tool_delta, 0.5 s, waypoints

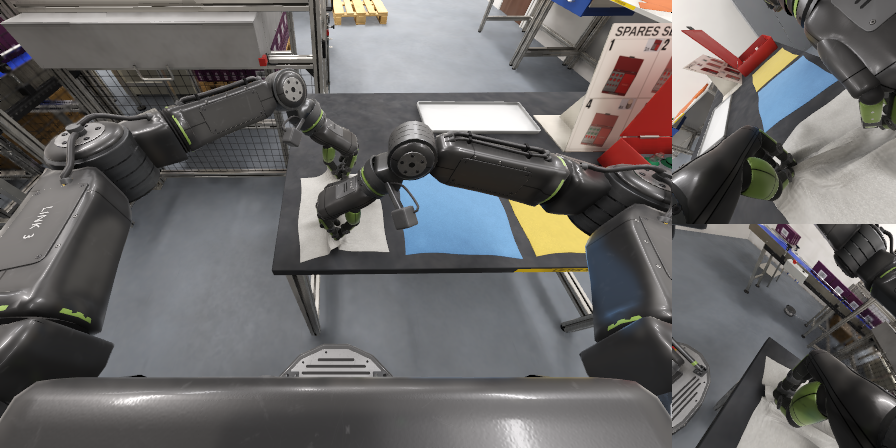R 3 421 269, 0 100 0, -100 0 1, 0, tips 15 42 122, 21 48 125, 6 45 124, -13 48 122, -27 50 109. L 11 422 442, 0 100 0, -100 0 -1, 0, tips 18 -45 122, 26 -53 126, 3 -43 123, -12 -47 122, -28 -49 109. Base. Head 0 55. Camera 471, 0 82 57, 100 0 0

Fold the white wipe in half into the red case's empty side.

R500500496t500494501i500502500m496506501r500503500l500503500 L500500495t500480490i493519491m501504497r500500500l500500500 B500500500 E501500
